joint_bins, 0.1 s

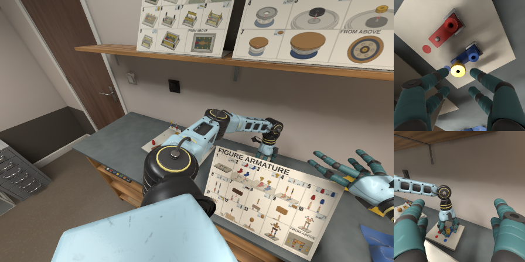R joints 67 9 -70 74 -62 20 -145, 567 206 337, 26 96 -8, 97 -26 0, 112, tips 19 -66 131, 19 66 131, -19 66 131, -19 -66 131. L joints 74 52 -89 56 -80 73 15, 558 399 79, 2 -20 -98, 97 25 -3, 34, tips 18 25 131, 19 -25 131, -19 -25 131, -19 25 131. Torso joints 801. Base. Head 72 38. Camera 81 85 653, 23 75 -62, 95 -30 0

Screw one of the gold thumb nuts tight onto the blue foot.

128 128 128 128 128 128 128 255 128 128 128 128 128 128 128 128 128 128 128 128 129 133 126 138 120 119 179 76 128 128 128 128 128 128 128 128 128 128 128 128 128 128 128 128 128 128
